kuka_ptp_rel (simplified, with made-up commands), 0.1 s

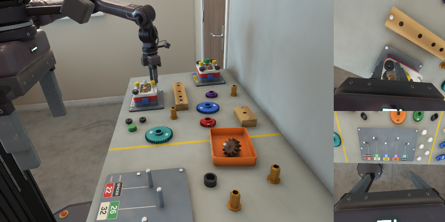R joints 14 136 -10 117 -74 43 113, 340 -437 314, 0 0 -100, 0 -100 0, 110. L joints 99 48 -112 87 -75 7 146, 525 290 85, 0 0 -100, 30 -95 0, 34. Torso joints 771. Base. Camera 483 -712 470, 8 87 -49, 99 -14 -9

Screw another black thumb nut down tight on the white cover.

L: PTP_REL {A1 0.04, A2 0.27, A3 0.06, A4 0.25, A5 0.14, A6 -0.11, A7 0.19}
L: GRIP(16.6)
